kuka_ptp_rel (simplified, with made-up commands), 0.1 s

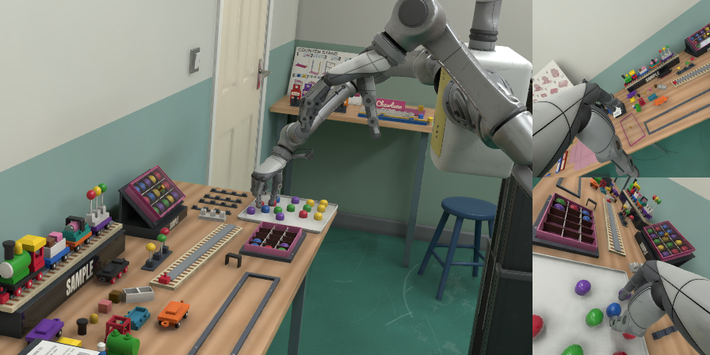R joints 53 73 -92 96 107 -14 -35, 574 -400 35, 0 0 -100, 65 76 0, 18, tips 15 27 134, 16 75 136, 7 47 80, -11 43 71. L joints -28 77 70 133 96 -96 26, 349 540 506, 0 0 -100, -100 0 0, 104, tips 9 10 133, 25 -112 135, 6 -113 135, -11 -113 131. Torso joints 835. Base. Camera 324 1904 802, 11 -95 -28, -99 -13 8

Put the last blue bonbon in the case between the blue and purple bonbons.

R: PTP_REL {A1 -0.07, A2 -0.15, A3 0.01, A4 -0.14, A5 -0.04, A6 0.06, A7 0.00}
R: GRIP(17.9)
